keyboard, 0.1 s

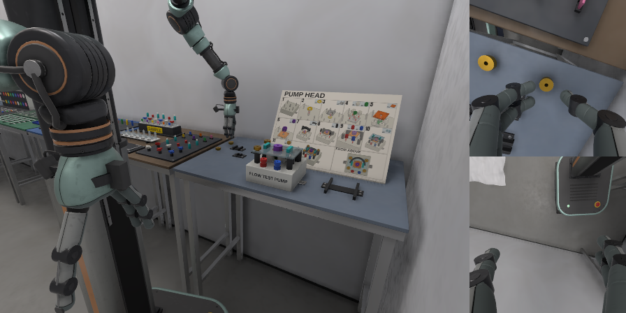R -172 237 271, 0 100 0, 23 0 97, 126, tips 0 -75 146, 12 74 147, -12 74 147. L -23 320 1162, 0 100 0, 28 0 96, 33, tips 0 26 146, 12 -24 146, -12 -25 146. Base. Camera 374, -1 35 94, 100 2 0

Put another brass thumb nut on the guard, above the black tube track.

L> f2
